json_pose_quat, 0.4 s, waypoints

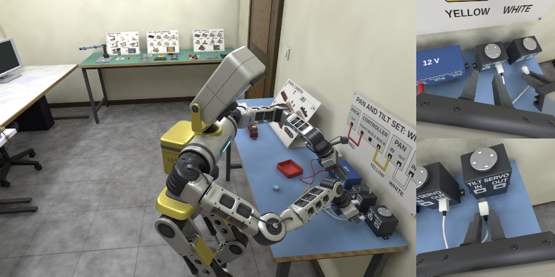R 605 82 847, 56 29 -77, 46 -89 0, 16. L 546 222 929, 67 1 -74, 1 -100 0, 28. Base. Camera 379 -784 1627, -34 79 -51, 92 39 -2
{"right": {"position": [0.605, 0.082, 0.847], "rotation": [0.080, -0.915, -0.221, -0.327], "gripper": 0.016}, "left": {"position": [0.546, 0.222, 0.929], "rotation": [0.003, -0.933, -0.007, -0.361], "gripper": 0.028}, "base": [0.000, 0.000, 0.000]}

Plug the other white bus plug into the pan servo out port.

{"right": {"position": [0.622, 0.092, 0.844], "gripper": 0.000}, "left": {"position": [0.546, 0.222, 0.928]}}
